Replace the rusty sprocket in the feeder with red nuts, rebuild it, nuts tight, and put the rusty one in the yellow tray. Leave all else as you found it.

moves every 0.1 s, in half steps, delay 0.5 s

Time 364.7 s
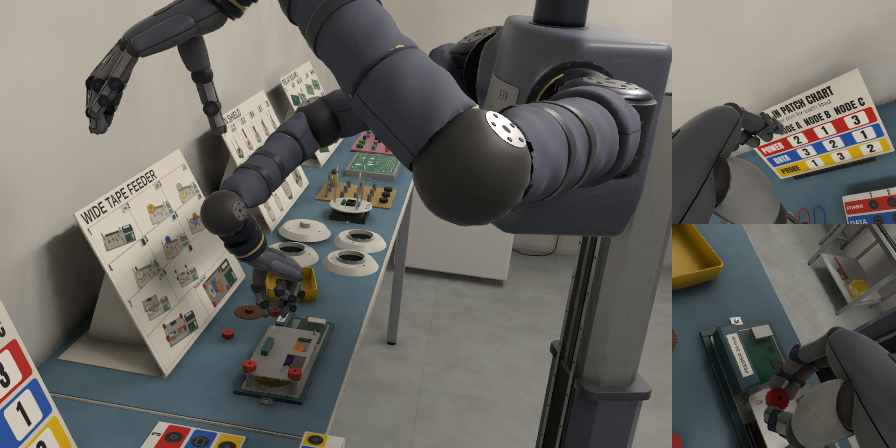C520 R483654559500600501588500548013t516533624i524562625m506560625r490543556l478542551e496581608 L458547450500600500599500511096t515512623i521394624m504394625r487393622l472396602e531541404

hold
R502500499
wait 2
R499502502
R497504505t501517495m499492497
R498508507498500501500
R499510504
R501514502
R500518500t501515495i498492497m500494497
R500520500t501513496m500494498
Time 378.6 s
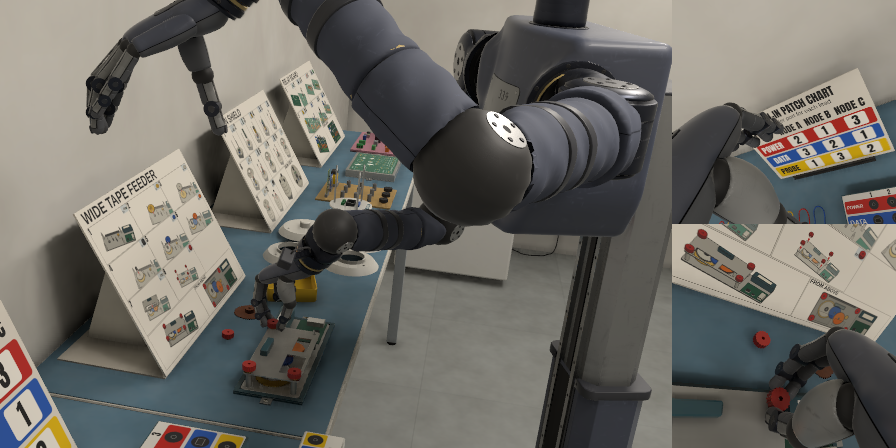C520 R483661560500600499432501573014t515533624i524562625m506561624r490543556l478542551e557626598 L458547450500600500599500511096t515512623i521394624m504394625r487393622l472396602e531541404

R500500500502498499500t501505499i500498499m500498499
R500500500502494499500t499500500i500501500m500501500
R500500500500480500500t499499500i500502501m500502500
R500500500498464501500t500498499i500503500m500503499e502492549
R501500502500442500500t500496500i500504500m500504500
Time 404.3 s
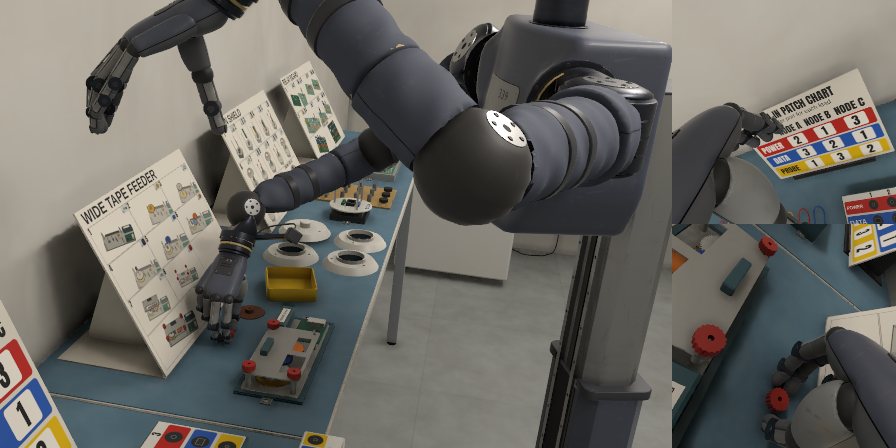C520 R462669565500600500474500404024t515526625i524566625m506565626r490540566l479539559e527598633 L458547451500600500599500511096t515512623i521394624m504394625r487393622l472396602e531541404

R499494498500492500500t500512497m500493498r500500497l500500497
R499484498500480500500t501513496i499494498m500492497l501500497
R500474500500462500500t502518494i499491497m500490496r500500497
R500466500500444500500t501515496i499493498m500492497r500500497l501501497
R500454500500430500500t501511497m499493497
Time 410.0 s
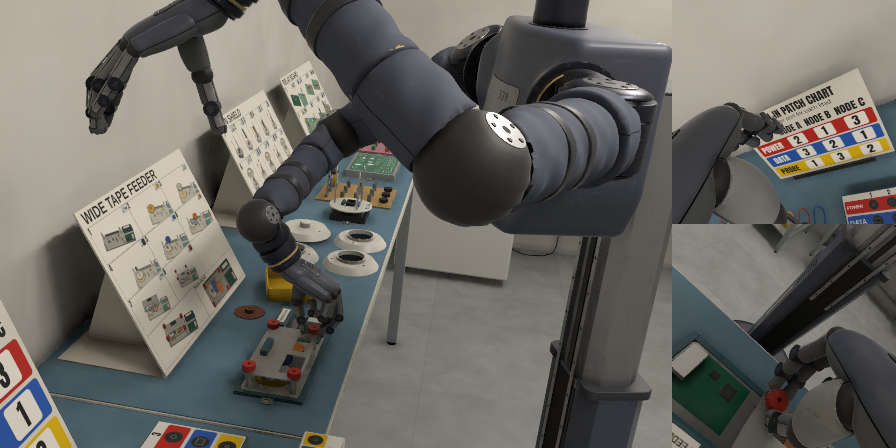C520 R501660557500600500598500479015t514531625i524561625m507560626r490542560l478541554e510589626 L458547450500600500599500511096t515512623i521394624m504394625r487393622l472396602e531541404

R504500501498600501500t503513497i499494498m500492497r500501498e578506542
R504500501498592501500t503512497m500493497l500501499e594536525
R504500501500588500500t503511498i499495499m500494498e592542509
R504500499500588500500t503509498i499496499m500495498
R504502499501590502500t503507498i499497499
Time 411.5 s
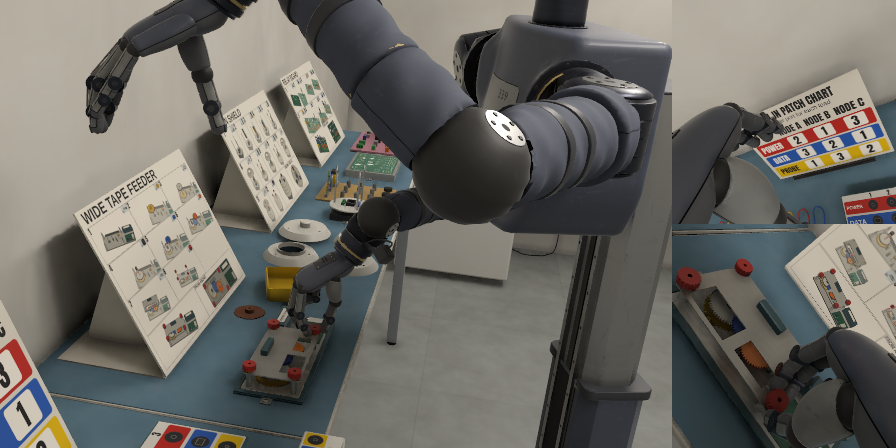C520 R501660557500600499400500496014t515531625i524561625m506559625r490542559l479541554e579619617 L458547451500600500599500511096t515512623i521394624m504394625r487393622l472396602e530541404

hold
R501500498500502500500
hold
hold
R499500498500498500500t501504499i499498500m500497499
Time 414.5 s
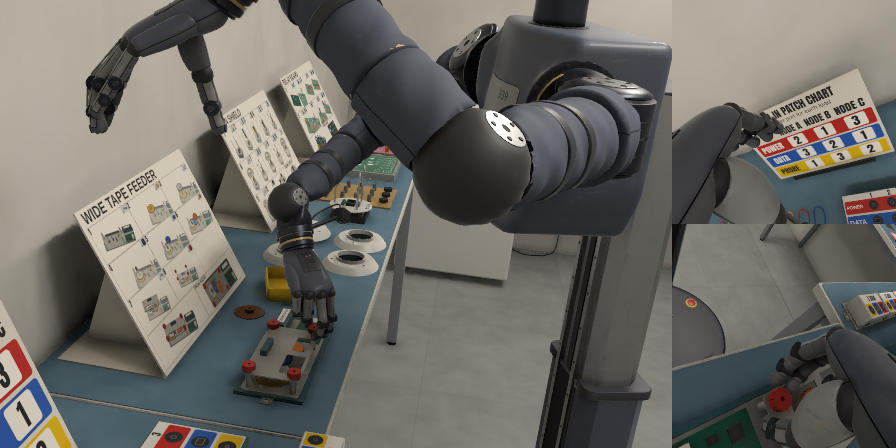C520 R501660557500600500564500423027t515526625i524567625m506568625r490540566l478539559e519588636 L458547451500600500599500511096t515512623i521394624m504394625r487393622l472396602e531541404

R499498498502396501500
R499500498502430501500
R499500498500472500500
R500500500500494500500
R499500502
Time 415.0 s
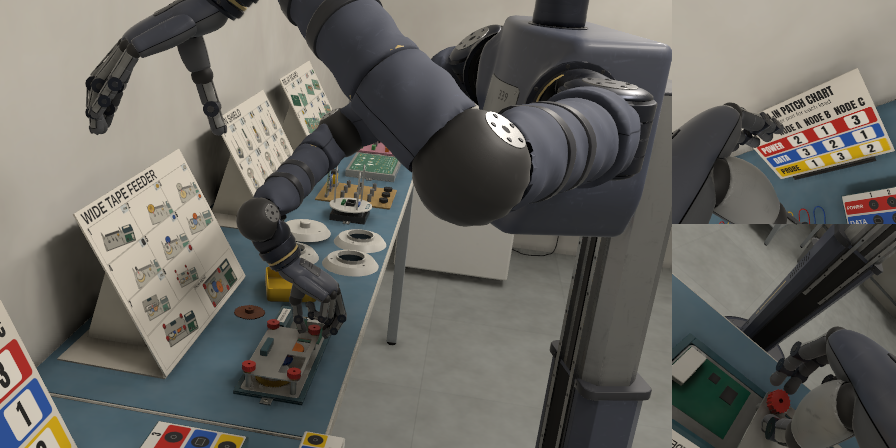C520 R501660557500600499599500514027t515526625i524567625m506568625r490540566l478539560e503588616 L457547450500600500599500511096t515512623i521394624m504394625r487393622l472396602e531541404

hold
hold
Rt500507500i499495500m501495500
R502500499500504500500
R500500500500514500500i500495500m500494500
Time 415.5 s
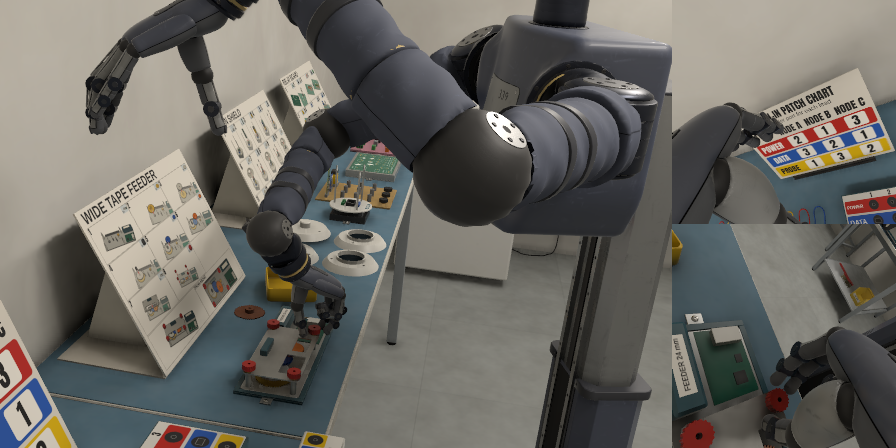C520 R501660557500600500585500553027t515526625i524567625m506568625r490540566l478539560e501587611 L458547451500600500599500511096t515512623i521394624m504394625r487393622l472396602e531541404

R500500500500526500500t500503499i500499500m500499500
R501500502500550500500t501509497i500497499m500497498r500501498l501500499e512500528
R501500502500574500500t502515495i499494498m500494497r500500497l501500497
R501500502500592500500t503516495i499493498
R502500501500604500500t504518494i498492497m499492497r500500497
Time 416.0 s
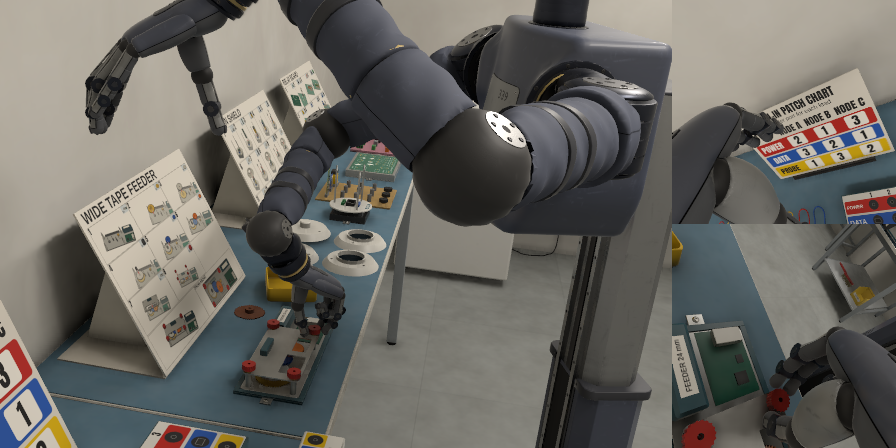C520 R501660557500600500586500551018t515530625i523563625m507563626r490540566l478539560e501587612 L458547450500600500599500511096t515512623i521394624m504394625r487393622l472396602e531541404

R502500501500608500500t504518493i498491496m499492496r500500497l501500498e555496576
R502498501498610501500t504520493i498490496m499491496l501500498
R502498501498610501500r500500497l500500498
R502498501500610500500l500500498
R502498501500604500500r500500497l500500498
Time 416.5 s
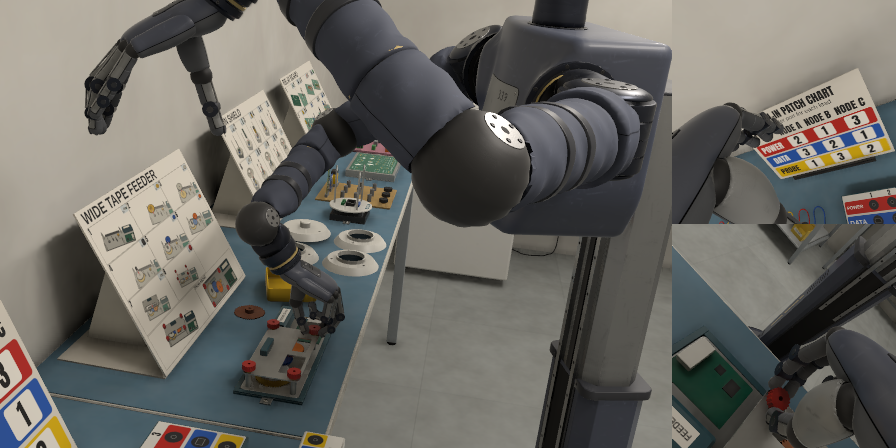C520 R501660557500600501599500489014t514533624i524562625m507562625r490540563l479539557e509589624 L457547450500600500599500511096t515512623i521394624m504394625r487393622l472396602e530541404

R502498499499598502500r500501497l500501498
R502498499499592502500l500501498e571506536
R502498499498584501500i498489497
R502498499498578501500
R501500498501580502500r499501499l500501499
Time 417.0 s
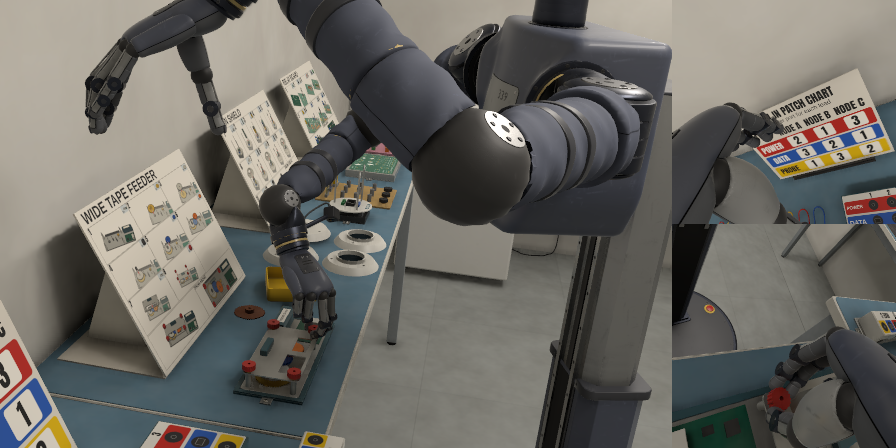C520 R501660557501600501542501409013t514534624i524562625m506561624r490540559l479539554e526586643 L457547451500600500599500511096t515512623i521394624m504394625r487393622l472396602e531541404

R501500498501586502500e583558485
R501498498501592502500
R501498498501602502500t504518494i498490497m500493497r500502499
R499498498501608502500i498491497
R499498498501610502500t504517495m500493498
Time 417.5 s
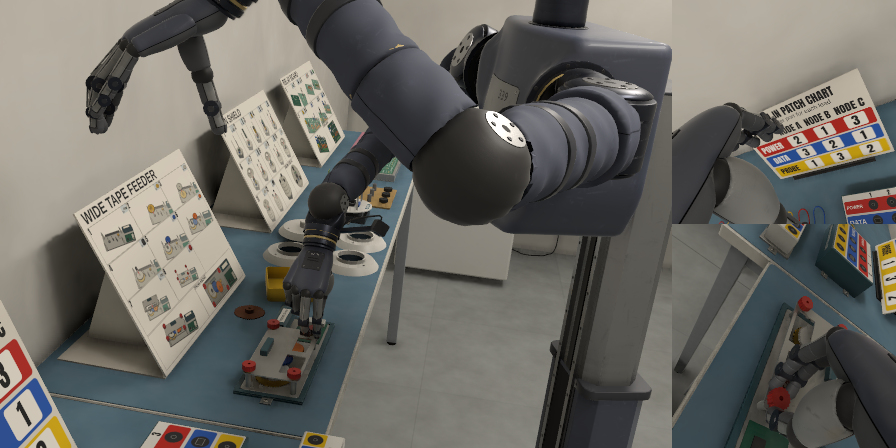C520 R501661557501600500455501411013t514533624i524561625m506561624r490541557l479541552e543590649 L457547451500600500599500511096t515512623i521394624m504394625r487393622l472396602e531541404

R499500498502612501500t504516495e576586364
R499500498502612499500m500494498
R498500501502612499500t503515495i499492497
R498500501502610499500t503513496m501496498e516540344
R499498498504590499500
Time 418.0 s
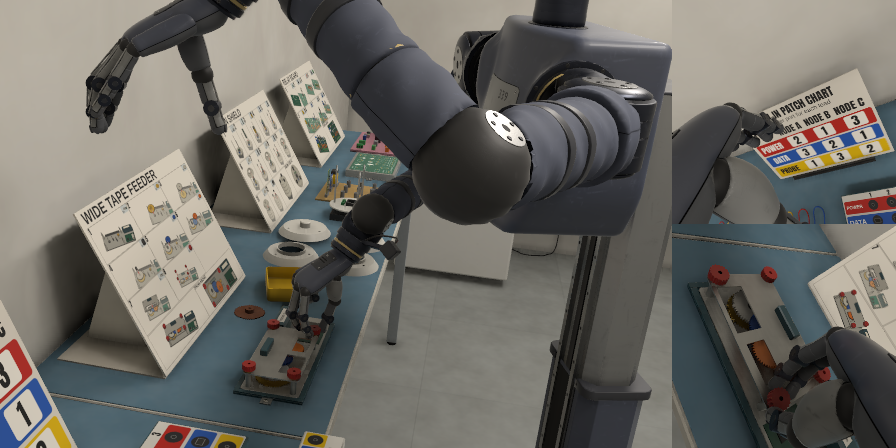C520 R501660557501600499403500475013t514533624i524562625m506561624r490543556l478541551e569613630 L458547451500600500599500511096t515512623i521394624m504394625r487393622l472396602e531541404

R501498498502546499500t502513496i499493498
hold
Rt503513496m499494498
hold
hold
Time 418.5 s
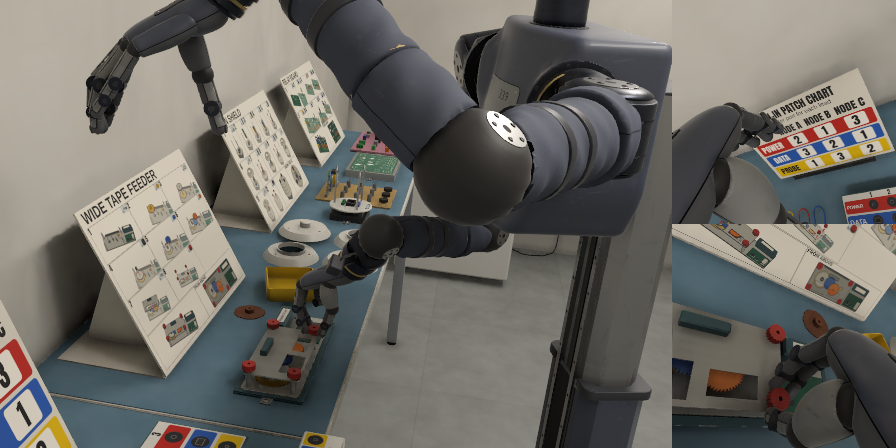C520 R501660557500600499429500570014t515533624i524561625m506561625r490543556l478541551e578626592 L458547450500600500599500511096t515512623i521394624m504394625r487393622l472396602e531541404

R500500500502498499500t502511497i498494498m500496498
R500500500500494500500t501504499i499498499m500499499
R501498502500478500500t500499500i500501500m500501500
R501498502500460500500t500498500i501502500m500502500
R501500502500436500500t500497500i500503500m500503500e495484591
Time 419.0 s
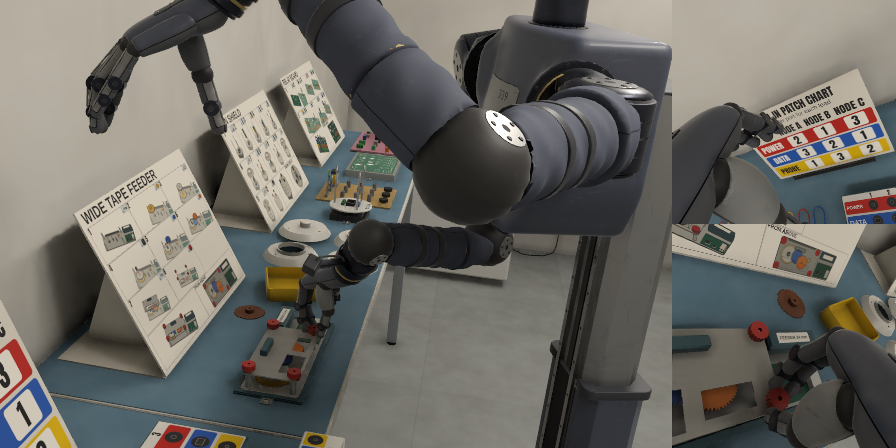C520 R501660557500600499437500578014t515533624i524562625m506561625r490543556l478541551e578627589 L458547451500600500599500511096t515512623i521394624m504394625r487393622l472396602e531541404

R501500502500416500500t499496500i500504500m500504500
R501500502499404498500i500503500
R501500502499396498500t500497500r500499502l501498502e455440642
R500500500498394501500m500501500r500498506l501498505
R500500500498394499500r500498505l500499504
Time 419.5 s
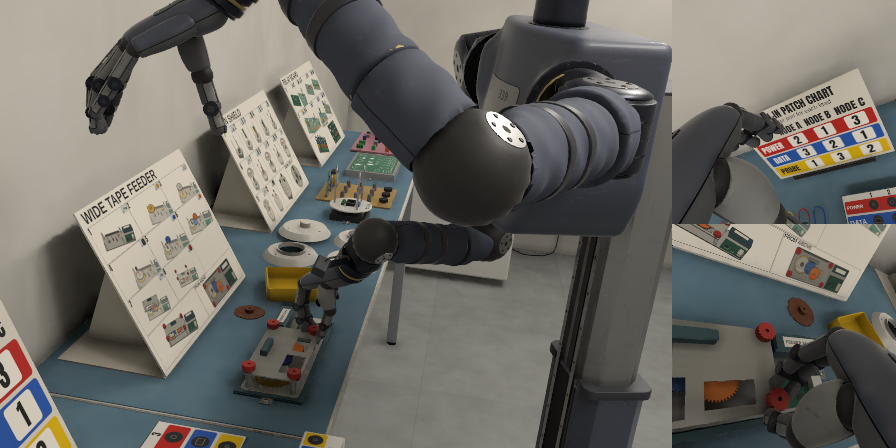C520 R501660557500600500421500562018t515530624i524564625m506563625r490543556l478541551e578625601 L458547450500600500599500511096t515512623i521394624m504394625r487393622l472396602e531541404

R500500500498392499500i499500500r500497504l500499503
R500500500498394499500r500499505l500500502
R499500502498402499500
R497498505498412499500l500500502
R497498503498416501500r500500502
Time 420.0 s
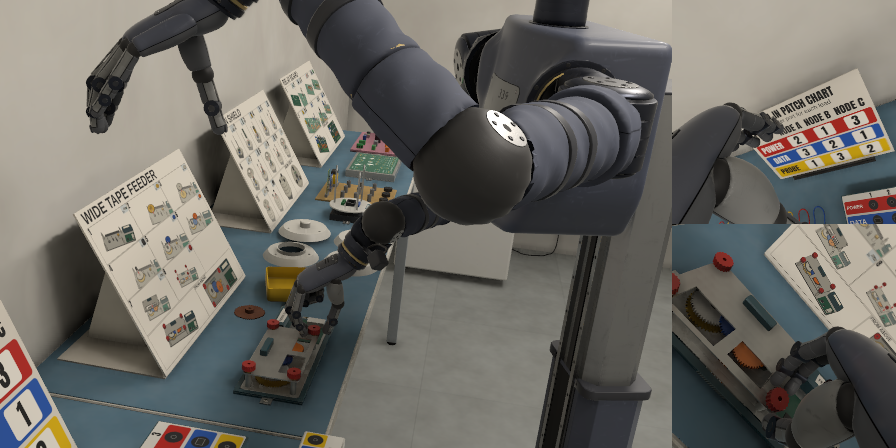C520 R501660557500600501404500472025t515526624i524567625m506567625r490541559l479540554e564608636 L458547451500600500599500511096t515512623i521394624m504394625r487393622l472396602e531541404

R496498501500420500500r500500501l500500502
R498500501499420498500e427470485
R500500500499412498500e418472473
R498500499499400498500l501500501
R498498499499394498500
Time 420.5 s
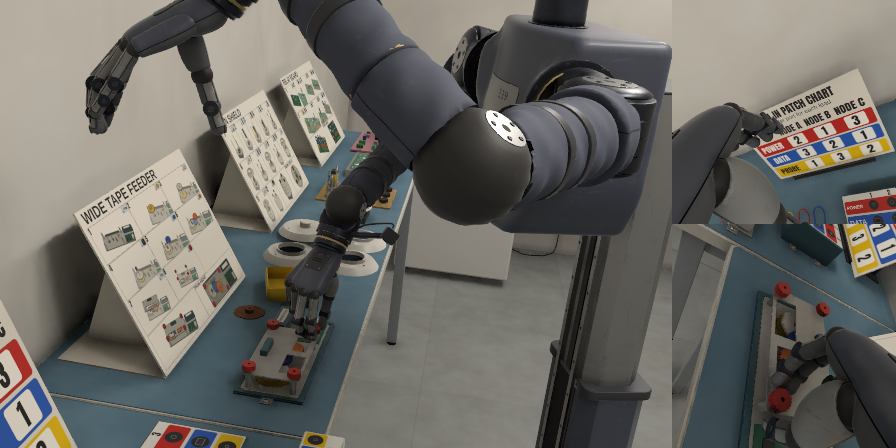C520 R501660557500600501472500404026t515526624i523567625m506567625r490540565l478539558e540588649 L458547451500600500599500511096t515512623i521394624m504394625r487393622l472396602e531541404

R499498498499392498500
R499498498500392500500e432508428
R499498498500392500500
R499500498502392499500
R499500498502394499500
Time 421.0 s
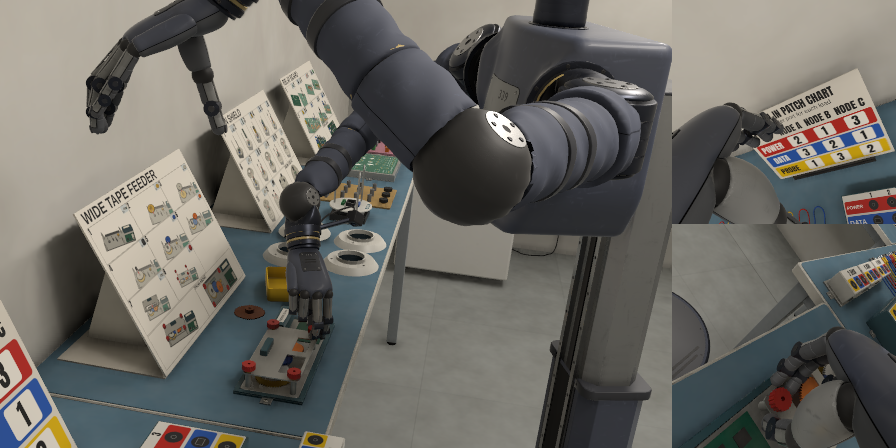C520 R501661557500600501547501412026t515526624i523567625m506567625r490540566l479539559e520584640 L458547451500600500599500511096t515512623i521394624m504394625r487393622l472396602e530541404

R499498498502394499500e452494424
R499500498502396501500
R498500499502428501500
R500498500502472499500
hold
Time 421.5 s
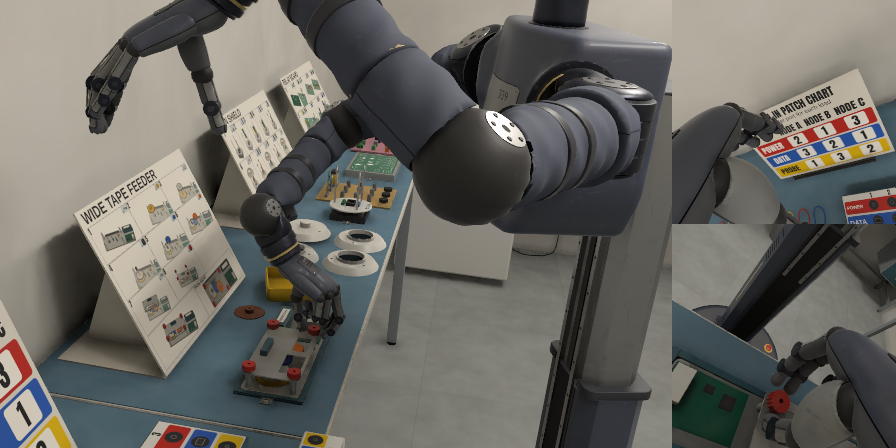C520 R501660557500600499600500503026t515526624i523567625m506567625r490540566l479539559e504586620 L457547450500600500599500511096t515512623i521394624m504394625r487393622l472396602e531541404

hold
hold
R499500498
Rt500505500i500496500m500496500
hold
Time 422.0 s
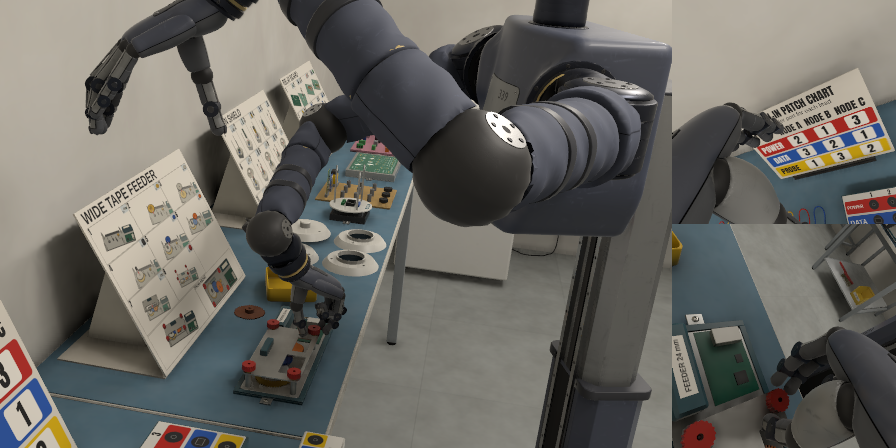C520 R501660557500600500585500553026t515526624i523567625m506567625r490540566l479539559e499585611 L458547450500600500599500511096t515512623i521394624m504394625r487393622l472396602e531541404

R500500500500506500500t500505500i500496500m500496500
R501500502500516500500t500501500i501500500m501500500
R501500502500532500500t501507498i500497499m500498499r500500499l500500499
R501500502500556500500t502515495i499494498m500494497r500500497l500500497
R501502502500580500500t502521492i498491497m499491496e526502549
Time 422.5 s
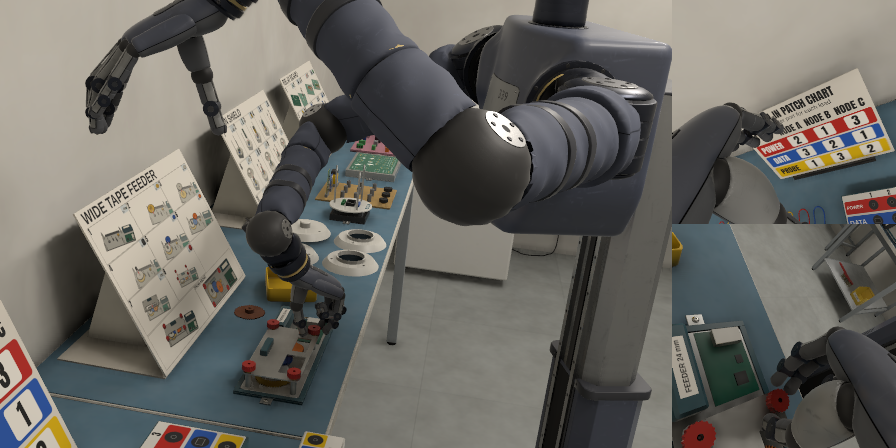C520 R501660557500600500585500552022t515528624i523565625m506565625r490540566l479539559e499585611 L458547450500600500599500511096t515512623i521394624m504394625r487393622l472396602e531541404

R502500501500596500500t503519493r500500497
R503500503500606500500i499490497m500492497r500500497l501501498
R502500501498610501500l501501498
R502500501498610501500r500500497l501501498e562490580
R502500501500610500500i498491497r500500497l500500498
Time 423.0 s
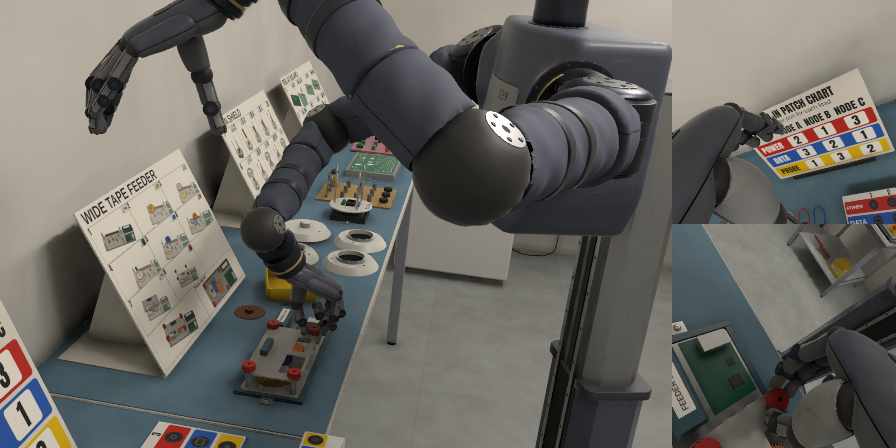C520 R501660557500600500598500521014t515533624i524562625m506562624r490540564l479539558e503586618 L457547450500600500599500511096t515512623i521394624m504394625r487393622l472396602e531541404

R502500501500608500500
R502500501498602501500r500501497l500500498
R504500501498596501500e569500545
R504500499500590500500e578522532
R502500499501582502500r499501499l500501499e578532519
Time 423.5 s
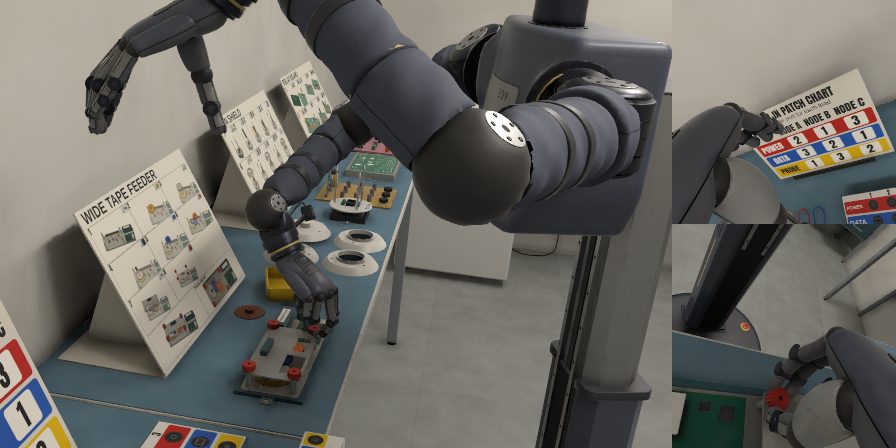C520 R501660557500600501570500429013t514534623i525561625m506562624r490540560l479540554e518584638 L458547451500600500599500511096t515512623i521394624m504394625r487393622l472396602e531541404

R502500499501580502500
R504500499501582502500
R503500497501584502500t505518494r500502499l500501499
R501500498501592502500
R501500498499602502500
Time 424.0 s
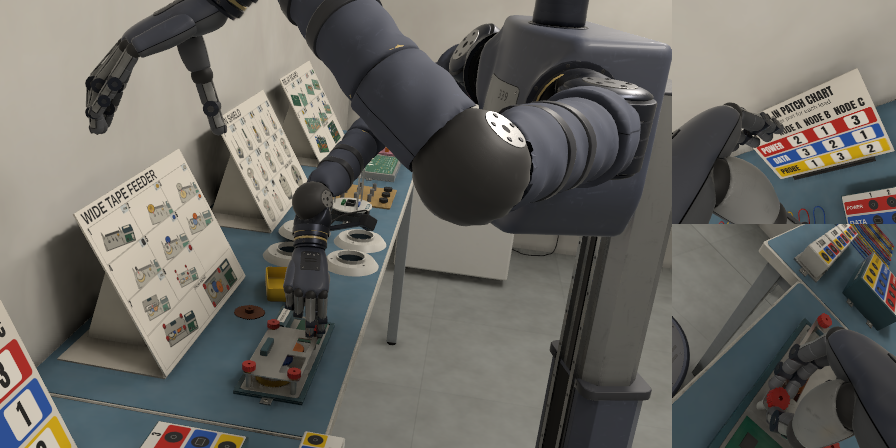C520 R501661557501600501487501401013t514533623i524561625m506562624r491541557l479540552e537587648 L458547451500600500599500511096t515512623i521394624m504394625r487393622l472396602e531541404

R499500498501610502500
R499500498500612500500
R499500498502612499500
R499500498502610501500
R498500499502610501500e531554346
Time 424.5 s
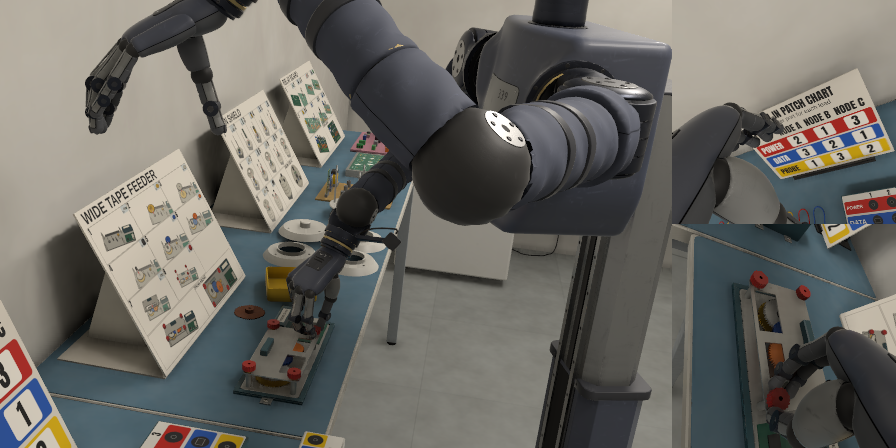C520 R501661557501600500419501442013t514533624i524561625m506561624r490543556l478542551e559603641 L457547451500600500599500511096t515512623i521394624m504394625r487393622l472396602e531541404

R498500499502612499500
R499500498502584499500
R500500500502538499500
R500500500
hold
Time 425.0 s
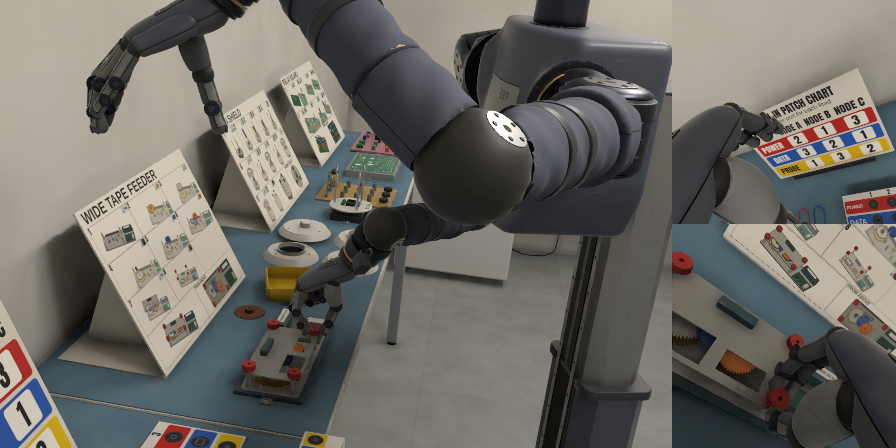C520 R501661557500600499408500540013t515533624i524561625m506561624r490543556l478542551e577624605 L458547450500600500599500511096t515512623i521394624m504394625r487393622l472396602e531541404

Rt503515495i498492498m500494498
Rt503512496i498493498m500496498
Rm500496499
R498500501
hold
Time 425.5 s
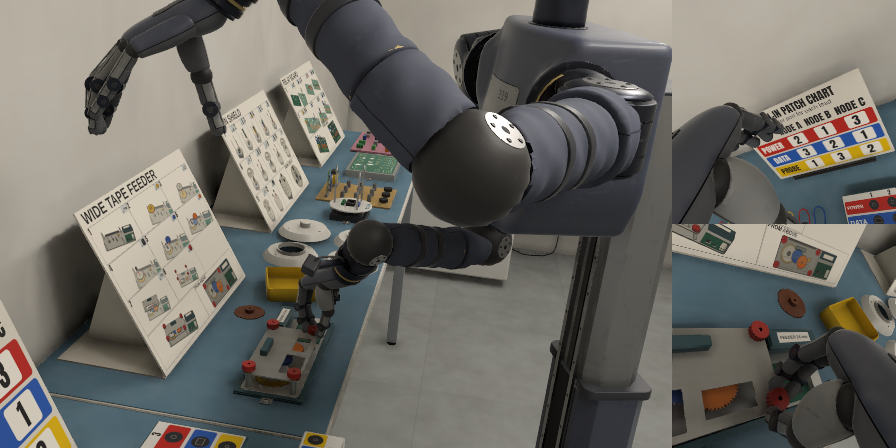C520 R501661557500600500438500578013t515533624i524562625m506561624r490543556l478542551e577627590 L458547450500600500599500511096t515512623i521394624m504394625r487393622l472396602e531541404

hold
hold
R498500501500498500500t502509498i499495499m500497499
R498500501500494500500t501503500i500499500m500499500
R501500502500478500500t500499500i500501500m500501500e497496534
